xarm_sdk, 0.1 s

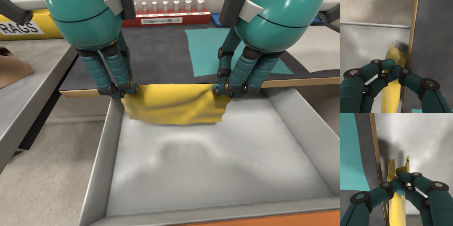R 331 -117 875, 9 -1 -100, -100 1 -9, 0, tips 0 0 141, 12 11 144, -12 3 146. L 340 62 879, 8 -1 -100, 100 1 8, 0, tips 0 1 144, 12 -11 144, -12 -3 146. Base. Head -4 58. Camera 177 -5 1028, 53 -4 -85, -7 -100 0
right.set_servo_cartesian([330.8, -116.7, 874.8, -175.1, -0.6, -90.4])
right.set_gripper_position(0)
right.move_thumb(0.0, -0.2, 141.0)
right.move_index(11.5, 11.0, 144.4)
right.move_middle(-11.5, 3.2, 145.7)
left.set_servo_cartesian([340.0, 62.0, 878.8, 175.6, 0.4, 90.5])
left.set_gripper_position(0)
left.move_thumb(0.0, 0.6, 143.9)
left.move_index(11.5, -10.5, 143.7)
left.move_middle(-11.5, -2.8, 146.3)
base.move(0.0, 0.0, 0.0)
head.move(-4.0, 57.9)

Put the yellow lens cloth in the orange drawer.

right.set_servo_cartesian([333.9, -117.8, 866.0, -168.6, -0.5, -90.4])
right.move_thumb(0.0, 21.2, 126.6)
right.move_index(11.5, -9.9, 134.2)
right.move_middle(-11.5, -19.6, 131.9)
left.set_servo_cartesian([343.3, 61.9, 873.0, 168.5, 0.5, 91.0])
left.set_gripper_position(4)
left.move_thumb(0.0, -27.7, 122.8)
left.move_index(11.5, 6.2, 135.6)
left.move_middle(-11.5, 23.1, 130.5)
base.move(-0.1, 0.0, 0.0)
head.move(-4.0, 57.8)
